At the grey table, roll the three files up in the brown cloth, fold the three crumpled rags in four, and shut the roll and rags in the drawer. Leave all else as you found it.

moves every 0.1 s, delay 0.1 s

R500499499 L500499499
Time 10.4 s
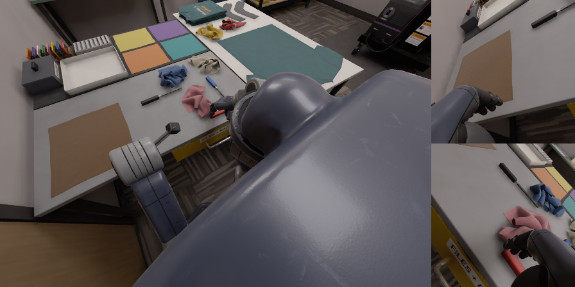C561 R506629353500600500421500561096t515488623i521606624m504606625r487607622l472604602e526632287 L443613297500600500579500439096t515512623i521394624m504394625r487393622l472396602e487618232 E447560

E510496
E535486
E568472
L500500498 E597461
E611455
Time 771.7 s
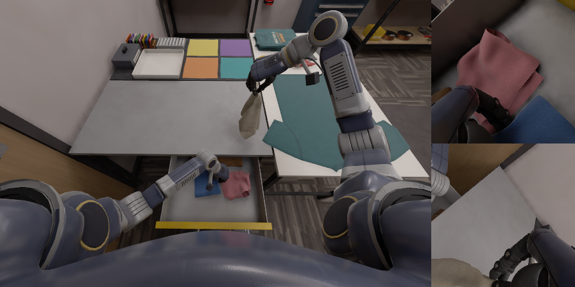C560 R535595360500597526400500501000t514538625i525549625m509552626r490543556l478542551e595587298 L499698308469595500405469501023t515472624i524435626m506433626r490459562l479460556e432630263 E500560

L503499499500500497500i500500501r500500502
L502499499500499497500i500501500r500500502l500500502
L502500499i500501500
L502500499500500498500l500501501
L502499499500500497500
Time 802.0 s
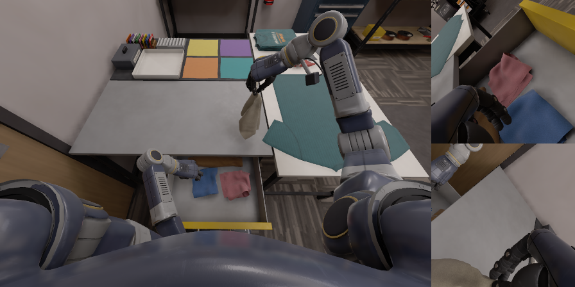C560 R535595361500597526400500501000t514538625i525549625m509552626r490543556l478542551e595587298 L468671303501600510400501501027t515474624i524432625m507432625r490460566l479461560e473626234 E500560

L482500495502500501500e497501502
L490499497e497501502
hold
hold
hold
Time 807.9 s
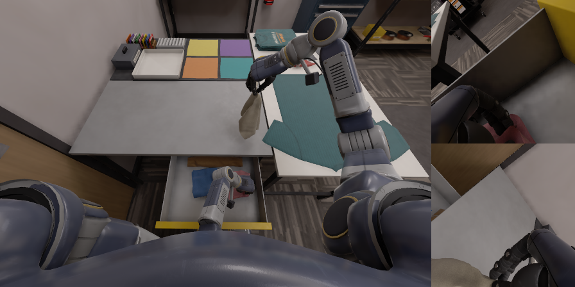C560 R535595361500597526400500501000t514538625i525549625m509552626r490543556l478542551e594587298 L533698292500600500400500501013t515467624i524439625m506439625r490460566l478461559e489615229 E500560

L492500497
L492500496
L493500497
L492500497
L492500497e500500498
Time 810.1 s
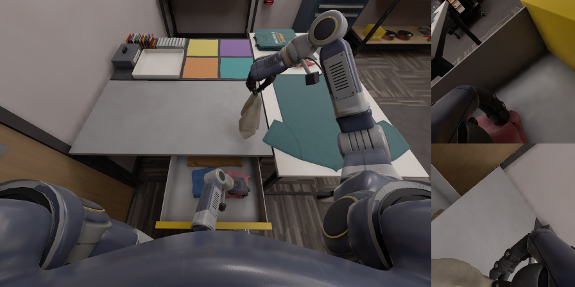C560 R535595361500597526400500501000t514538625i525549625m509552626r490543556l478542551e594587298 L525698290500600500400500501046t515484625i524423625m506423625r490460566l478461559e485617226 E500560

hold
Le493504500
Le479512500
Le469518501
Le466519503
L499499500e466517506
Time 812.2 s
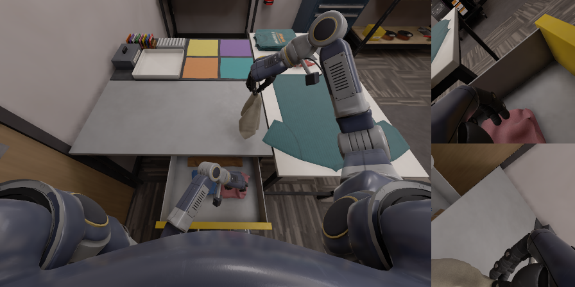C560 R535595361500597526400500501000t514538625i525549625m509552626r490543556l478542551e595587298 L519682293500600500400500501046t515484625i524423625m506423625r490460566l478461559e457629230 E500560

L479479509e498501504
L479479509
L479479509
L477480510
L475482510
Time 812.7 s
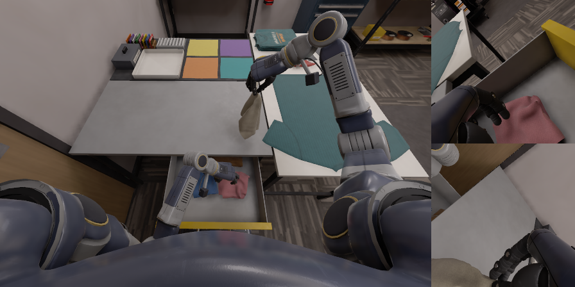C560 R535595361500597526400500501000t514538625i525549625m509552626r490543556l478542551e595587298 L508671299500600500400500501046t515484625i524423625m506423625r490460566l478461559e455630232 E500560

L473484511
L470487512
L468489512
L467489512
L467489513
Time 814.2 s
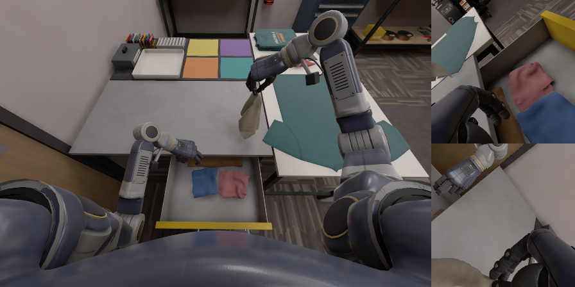C560 R535595360500597526400500501000t514538625i525549625m509552626r490543556l478542551e595587298 L469655316500600500400500501046t515484625i524423625m506423625r490460566l478461559e429631251 E500560

R495499498 L498498501500499499500
R492500498 L497496503500497498500t500495500i500505500m500505500
R489500497 L495494505501496498500t500496500i500501500m500502500
R486499496 L494493506501496498500t501490498i499504499m500504499r500500498l501499498
R484499496 L494493507500496498500t500500499i500501500m500501500r500500501l501500500
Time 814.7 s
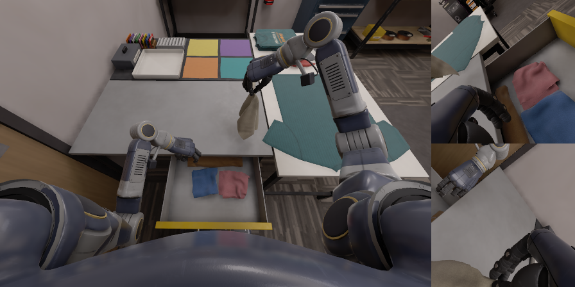C560 R531595360500597526400500501000t514538625i525549625m509552626r490543556l478542551e594588299 L468653318502600501400502496033t515476625i524428625m506429625r490460566l478461559e428630251 E500560

R483500497 L493493507500495498500t500503500m500499500r500500501l500500501
R483500497 L493492508501495497500
R483499496 L493492508501495497500m500499500
R484499496 L493492507500495498500
R484500496 L494492507500495498500
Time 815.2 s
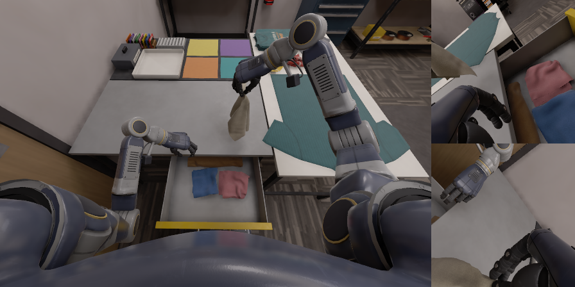C560 R522595358500597526400500501000t514538625i525549625m509552626r490543556l478542551e590588301 L465649323507600502401507487033t515477624i524429625m506429625r490460566l478461560e425630253 E500560

R484500496 L494493508501495497500
R484500496 L493493507501495497500
R484499496e495497505 L493492507501495498500
R483499496e495496505 L493492508501495498500
R484499496 L494492507500495497500
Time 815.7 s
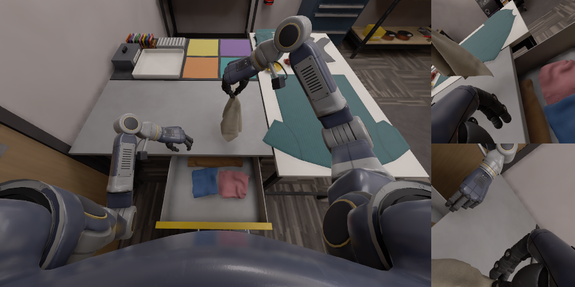C560 R513595357500597526400500501000t514538625i525549625m509552626r490543556l478542551e587587304 L461644328511599504403512478033t515477624i524429625m506429625r490460566l478461560e423629255 E500560

R484500496 L494492507500495497500
R484500496 L494492507501495498500
R486499497 L494493507501495498500
R488499497 L495494506500496498500
R492499497 L497496503500498499500
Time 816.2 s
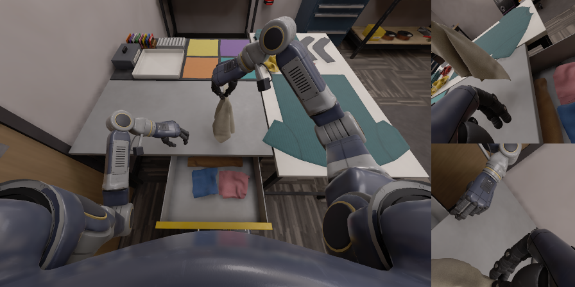C560 R505595356501597526400500501000t514538625i525549625m509552626r490543556l478542551e582586307 L458641333516599505406517469033t515477624i524429625m506429625r490460566l478461560e421628256 E500560

R495499498 L498497501501499500500
L499498500501499500500
hold
hold
hold
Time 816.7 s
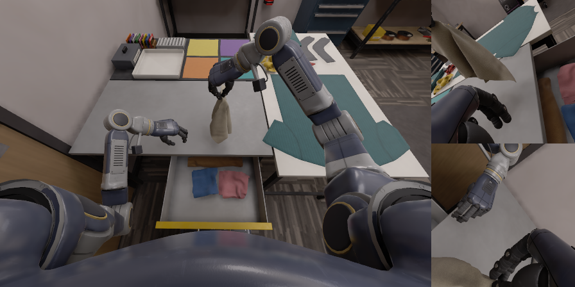C560 R503595355500597526400500501000t514538625i525549625m509552626r490543556l478542551e581586308 L457640333516598506407518467033t515477624i524429625m506429625r490460566l478461560e421628257 E500560

hold
hold
hold
hold
hold
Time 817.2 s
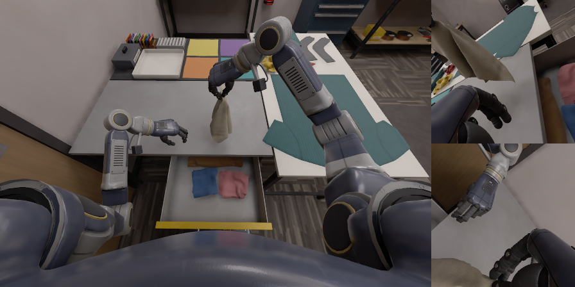C560 R503595355500597526400500501000t514538625i525549625m509552626r490543556l478542551e581586308 L457640333516598506407517467033t515477624i524429625m506429625r490460566l478461560e421628257 E500560

hold
hold
hold
hold
hold
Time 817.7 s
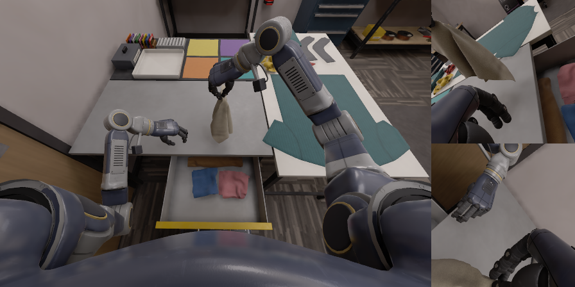C560 R503595355500597526400500501000t514538625i525549625m509552626r490543556l478542551e581586308 L457640333516598506407517467033t515477624i524429625m506429625r490460566l478461560e421628257 E500560

hold
hold
hold
hold
hold
hold
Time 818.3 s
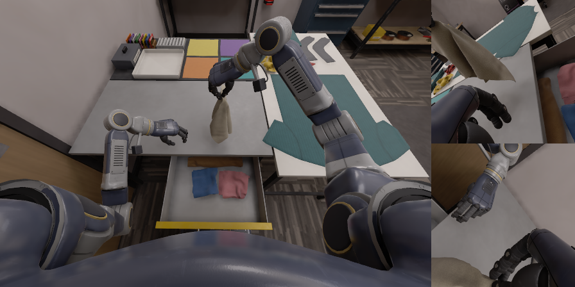C560 R503595355500597526400500501000t514538625i525549625m509552626r490543556l478542551e581586308 L457640333516598506407517467033t515477624i524429625m506429625r490460566l478461560e421628257 E500560

hold
hold
hold
R498500499500501501500 L500500499500499500500
R496501500500503501500 L500500499500498500500
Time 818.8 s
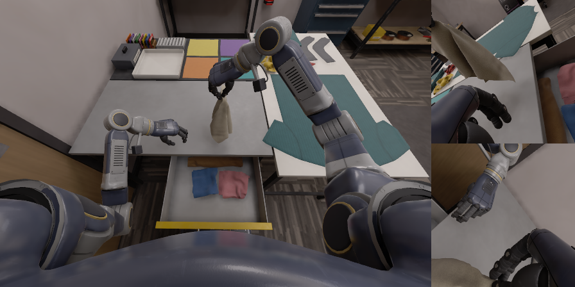C560 R503595355500597526400500501000t514538625i525549625m509552626r490543556l478542551e581586308 L457640333516598506407517467033t515477624i524429625m506429625r490460566l478461560e421628257 E500560

R493501501500505501500 L499500499500497500500
R489502501500508502500 L497500499499496501500
R486502502500510503500 L496500499499494501500
R484502503500511503500 L497499499500493501500
R484503503499512503500 L497500499500493501500
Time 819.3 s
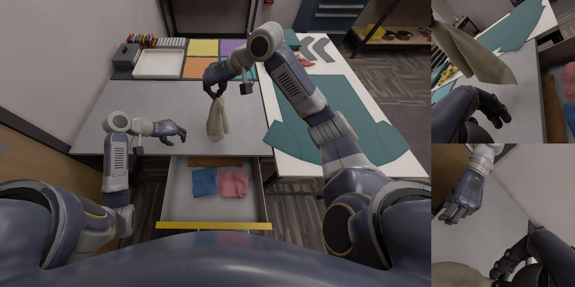C560 R497596357500597525401496515000t514538625i525549625m509552626r490543556l478542551e579587308 L456640333515599506410516459033t515477624i524429625m506429625r490460566l478461560e422629255 E500560

R484503503499512503500 L497500499499493501500
R484503503500512503500 L496500499499493501500
R484503503500512503500e491499504 L496500499500493501500
R484503503500512503500 L497500499500494501500
R485502503500512503500 L497500499499494501500
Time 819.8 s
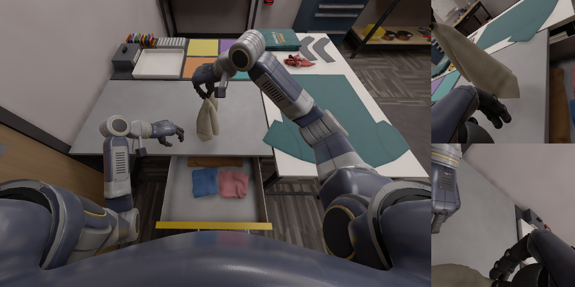C560 R488598359501597523408491538000t514538625i525549625m509552626r490543556l478542551e573588310 L454640334512599507416514447033t515477624i524429625m506429625r490460566l478461560e426630252 E500560

R485503503499511503500 L497500499499493501500
R484503503499511503500 L497500499500493501500
R484503503500512503500 L496500499500493501500
R485503503500512503500 L496500499499493501500
R486503503500511503500 L497500499499494501500
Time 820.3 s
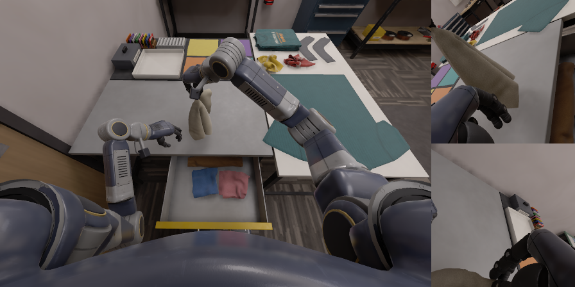C560 R479600362500598522419487558000t514538625i525549625m509552626r490543556l478542551e566589312 L451641334510599507424512437033t515477624i524429625m506429625r490460566l478461560e430631250 E500560

R487504503500510502500 L498500500500494501500
R491506503500508502500 L498501500500493501500
R496507503500505501500 L498501500499494501500
R501509503500503501500 L499501501499494501500
R504511503 L499501501500494501500
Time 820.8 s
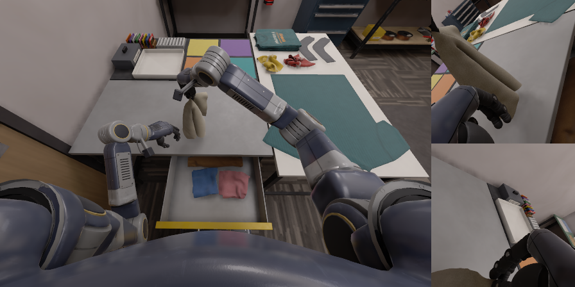C560 R474604364500598521429485569000t514538625i525549625m509552626r490543556l478542551e560590313 L450641334507600507432510428033t515477624i524429625m506429625r490460566l478461560e433632249 E500560

R506511504 L500502501500494501500
R506510505 L500502502499494501500
R507510505e506502498 L501502502499494500500
R508510506 L502502503499493500500
R508509507 L503503503499492501500
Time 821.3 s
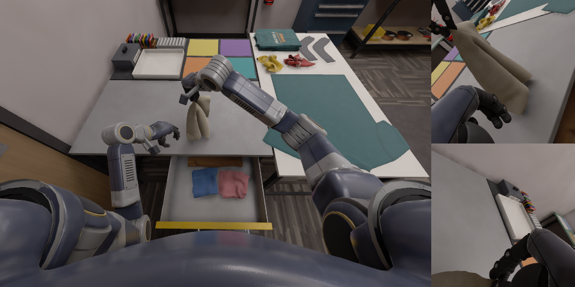C560 R477610367500598521430485569000t514538625i525549625m509552626r490543556l478542551e562593311 L449643336506600506441508420033t515477624i524429625m506429625r490460566l478461560e435632247 E500560

R509509507 L503503503500493501500
R509510507 L503502503500493501500
R509510507 L502502504499493500500
R509509507 L502503504499493500500
R508509507 L503503504499493501500
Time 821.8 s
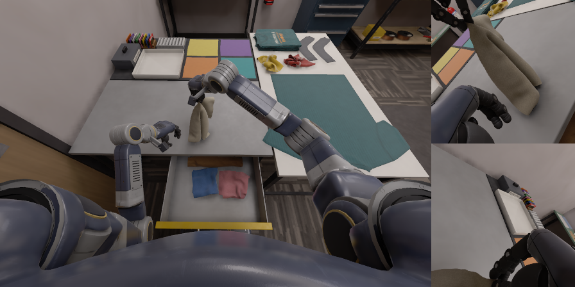C560 R481616372500598521430485569000t514538625i525549625m509552626r490543556l478542551e565595309 L450644338504600505453506412033t515477624i524429625m506429625r490460566l478461560e437632247 E500560

R508509507 L503503503499492501500
R509509507 L502503503499492500500
R509509507 L503502503499493500500
R509509507 L503502504499493501500
R508509507 L502503504500493501500
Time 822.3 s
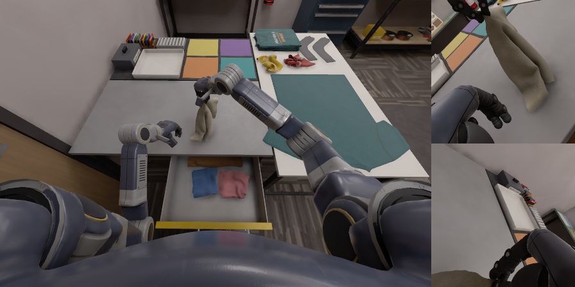C560 R486621376500598521430485569000t514538625i525549625m509553626r490543556l478542551e567597307 L452646341502600503466504406033t515477624i524429625m506429625r490460566l478461560e437632247 E500560

R509510507 L502503504500493501500
R509509507 L503502503499493500500
R509509508 L503502503499492500500
R508509508 L502503504499492501500
R508509507 L502503504499493501500
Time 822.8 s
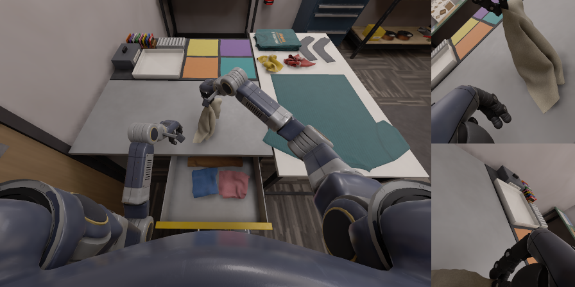C560 R491627381500598521430485569000t514538625i525549625m509553626r490543556l478542551e568599305 L453648343501600502480502402033t515477624i524429625m506429625r490460566l478461560e436632248 E500560

R507508506 L502502503499494500500
R507507505 L502502502500495500500e493498504
R505505503 L501501501500496500500e494498503
R503503501 L500501500
R502501500 L501500499500499500500
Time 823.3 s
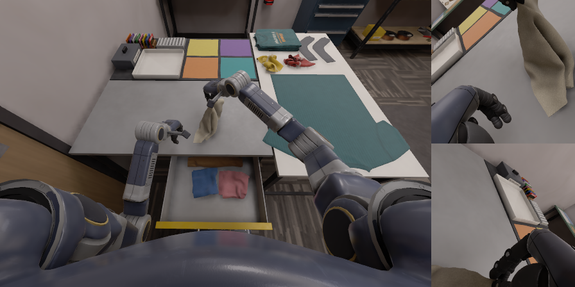C560 R494631384500598521430485569000t514538625i525549625m509553626r490543556l478542551e569600304 L454650345501600500490500401033t515477624i524429625m506429625r490460566l478461560e434632250 E500560

hold
hold
hold
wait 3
L504501501t500498500i500501500m500501500
R500499499 L507503503t500493499i499503499m500503499r500500498l501500498
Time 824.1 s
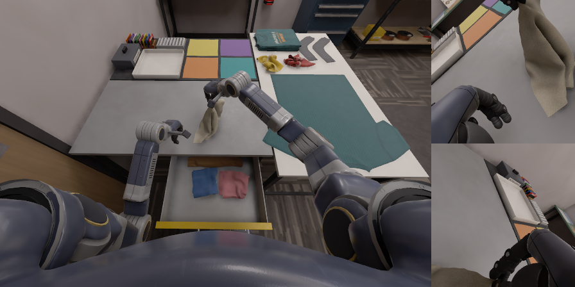C560 R494632385500598521430485569000t514538625i525549625m509553626r490543556l478542551e569600304 L454650345501600500491500400033t515477624i524429625m506429625r490460566l478461560e434632250 E500560

L511505505t500498500i500501500m500501500r500500499l501500500
L514506507t500502500r500500501
L515506508r500500501l500500501
L516506508500500500500
L515506508
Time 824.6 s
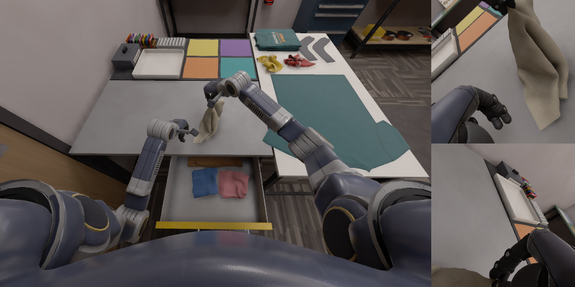C560 R494632385500598521430485569000t514538625i525549625m509553626r490543556l478542551e569600304 L461653349500600500490500400031t515476624i524430625m506430625r490460566l479461560e431631255 E500560

L515507507
L515506507
L515506507
L513507506
L510508505
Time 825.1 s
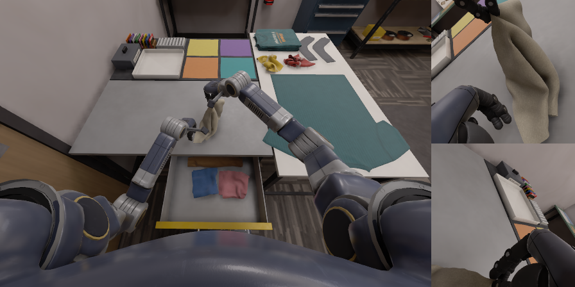C560 R494632385500598521430485569000t514538625i525549625m509553626r490543556l478542551e569600304 L469657353500600500490500400031t515477624i524430625m506430625r490460566l479461560e429629262 E500560

L507509504
L506510503
L505509502
L503508501
L502508500
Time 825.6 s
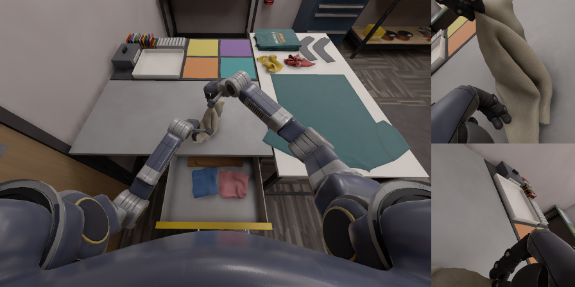C560 R494632385500598521430485569000t514538625i525549625m509553626r490543556l478542551e569600304 L473662356500600500491500400031t515477624i524430625m506430625r490460566l479461560e429629265 E500560

L501508499
L500506499
L500504499
hold
hold
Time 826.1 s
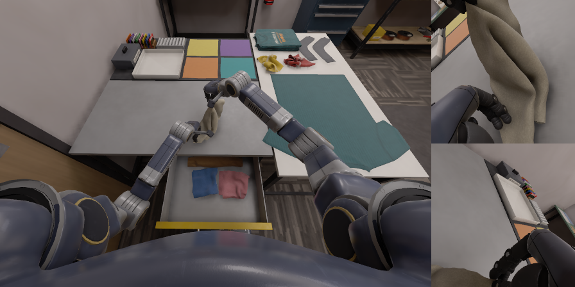C560 R494632385500598521430485569000t514538625i525549625m509552626r490543556l478542551e569600304 L473666356500600500490500400031t515477624i524430625m506430625r490460566l479461560e430629264 E500560

hold
L500500499
L500501499
L500501499
L500501499
hold
L500501499
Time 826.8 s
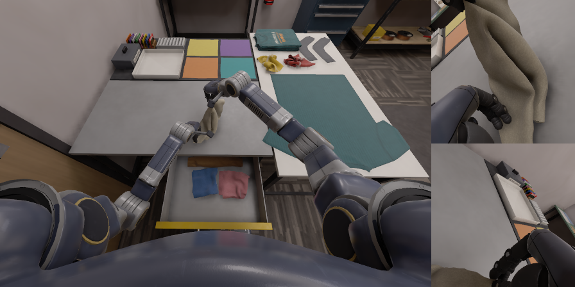C560 R494632385500598521430485569000t514538625i525549625m509553626r490543556l478542551e569600304 L473667356500600500490500400031t515476624i524431625m506430625r490460566l479461560e430629264 E500560

L500502499
Lt500500501
hold
Li500499501
L500503499i500499500
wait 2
Lt500494500i500505500m500504500
L500502499i500504500
Lt500494499i500505500m500504500
Lt500494499i500505500m500504500
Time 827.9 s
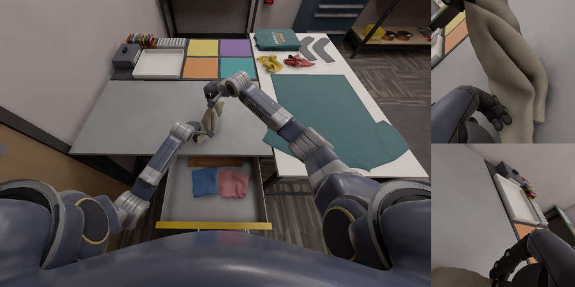C560 R494632385500598521430485569000t514538625i525549625m509553626r490543556l478542551e569600305 L473666356500600500490500400025t515473625i524433625m506433625r490460566l479461560e430629264 E500560

L500501499t500495500m500504500
Li500505500m500504500
L500502499t500497500i500505500m500504500
Lt500495500i500505500m500504500
Li500505500m500504500
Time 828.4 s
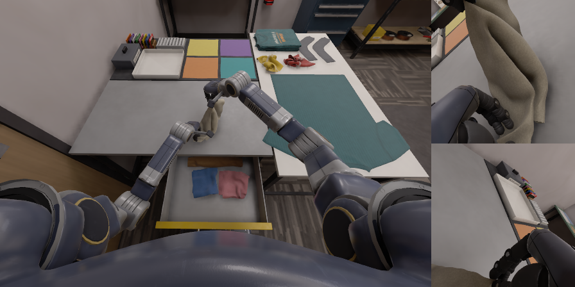C560 R494632385500598521430485569000t514538625i525549625m509552626r490543556l478542551e569600304 L473667356500600500490500400013t515468625i524440625m506439625r490460566l479461560e430629264 E500560

Lt500495500i500505500m500504500
Lt500495500i500506500m500505500
Lt500495500i500506500m500505500
Lt500495500i500506499m500505500
L500502498t500493499i499506498m500505500
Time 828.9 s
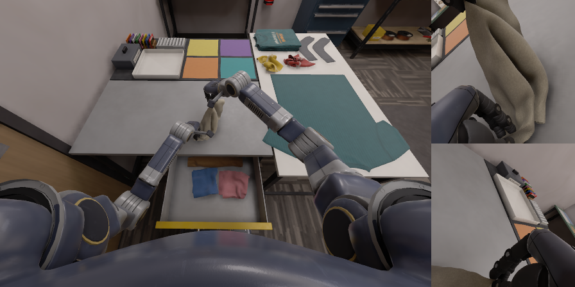C560 R494632385500598521430485569000t514538625i525549625m509553626r490543556l478542551e569600304 L473666356500600500490500400000t515462625i524448626m506446625r490460566l479461560e430629264 E500560

Lt501497499m500506500
L500502499t501493498m500503499
Lt502483494i497507497m499506496r500500498l500499498
Lt503475490i496511496m498509494r500500497l501500497
Lt504472488i496512495m498511493r500500497l501500497
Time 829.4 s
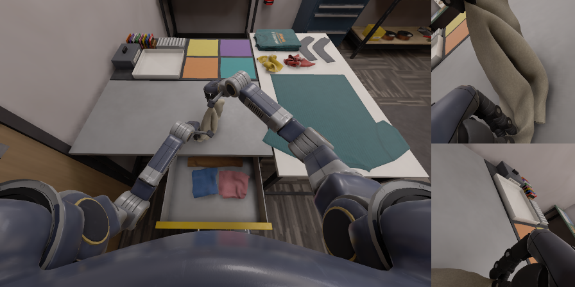C560 R494632385500598521430485569000t514538625i525549625m509552626r490543556l478542551e569600304 L473666356500600500490500400000t514461625i524450625m506449626r490460565l479461558e430629264 E500560

Lr500500497l501500497
L499502499t504474489r500500497
Lm503509495r500500497l500500498
Lr500500497l500500498
L500503499l500500498
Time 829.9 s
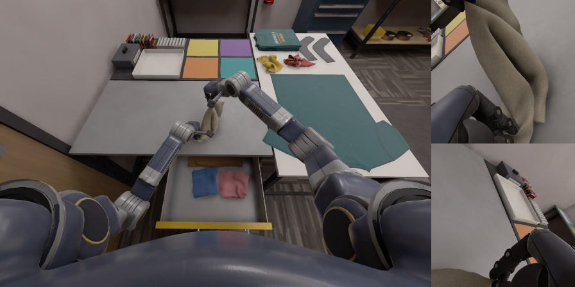C560 R494632385500598521430485569000t514538625i525549625m509552626r490543556l478542551e569600304 L473667356500600500490500400000t515459625i526451625m506450624r490460560l479461554e430629264 E500560

Lm498510495r500499497l500499498
L500502499i494512495
Ll500499499
Lr499499499l500499499
Lt503474489i496513494
Lr500499499l500499499
Lr500498499
hold
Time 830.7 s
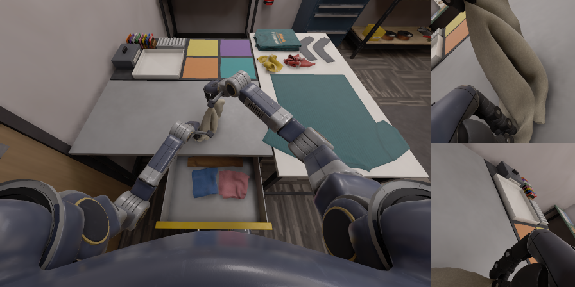C560 R494632385500598521430485569000t514538625i525549625m509552626r490543556l478542551e569600304 L473666356501600500490500400000t515459625i525450626m507450625r490458556l478458551e430629264 E500560

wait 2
R500499499 L500501499
R500498499 L500499498
R501496499 L500496498
R501494499 L500493498
R501493498 L500490498
R501492498 L500489498
R502492499 L500489498500500501500
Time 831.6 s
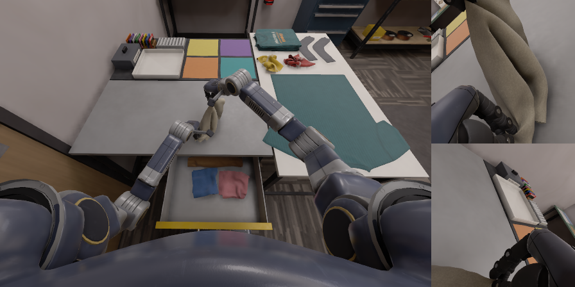C560 R494629384500598521430485569000t514538625i525549625m509552626r490543556l478542551e570600304 L473664355500600500491500400000t515459625i525450626m507450625r490457556l478458551e430629264 E500560

R502492499e502493504 L500488497
R502492498 L501486497
R503492497 L500485496501501500500
R504492497 L500483495
R505492497 L500481494502501500500
